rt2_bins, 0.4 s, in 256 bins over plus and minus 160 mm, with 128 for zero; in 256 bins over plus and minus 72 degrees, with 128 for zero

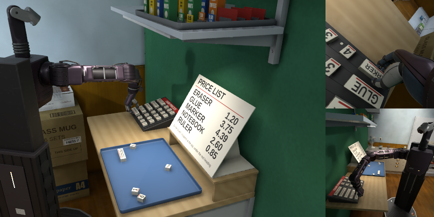R 496 -367 42, 25 -38 -89, -49 74 -46, 22, tips 13 22 104, 20 57 105, 5 57 105, -9 36 47, -18 35 43. Base. Camera -1037 -835 758, 90 17 -40, 19 -98 1

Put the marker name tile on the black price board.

0 129 128 125 139 135 128 234 128 128 128 128 128 128 128 128 128 128 128 128 128 128 128 128 128 128
